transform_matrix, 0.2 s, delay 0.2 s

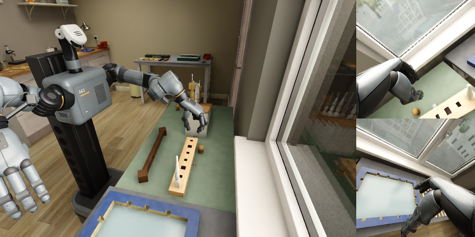R 472 -546 383, 0 0 -100, 91 -42 0, 96, tips 17 -13 122, 29 106 123, 6 107 125, -18 107 121. L 710 -63 281, 0 0 -100, -100 -9 0, 28, tips 17 -25 123, 26 -69 125, 6 -69 125, -13 -41 67. Base. Camera 872 -682 703, -30 81 -50, 94 34 -2
right matrix: 0.423 0.906 0.005 0.472 0.906 -0.423 0.002 -0.546 0.003 0.004 -1.000 0.383; gripper: 0.096; thumb: 0.017 -0.013 0.122; index: 0.029 0.106 0.123; middle: 0.006 0.107 0.125; ring: -0.018 0.107 0.121
left matrix: 0.092 -0.996 -0.001 0.710 -0.996 -0.092 0.002 -0.063 -0.002 0.000 -1.000 0.281; gripper: 0.028; thumb: 0.017 -0.025 0.123; index: 0.026 -0.069 0.125; middle: 0.006 -0.069 0.125; ring: -0.013 -0.041 0.067
base: 0.000 0.000 0.000

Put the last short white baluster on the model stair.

right matrix: 0.423 0.906 0.005 0.471 0.906 -0.423 0.002 -0.546 0.004 0.003 -1.000 0.383; index: 0.029 0.106 0.124
left matrix: 0.092 -0.996 -0.002 0.682 -0.996 -0.092 -0.008 -0.153 0.008 0.002 -1.000 0.254; gripper: 0.029; thumb: 0.017 -0.024 0.123; middle: 0.006 -0.070 0.124; ring: -0.013 -0.041 0.066
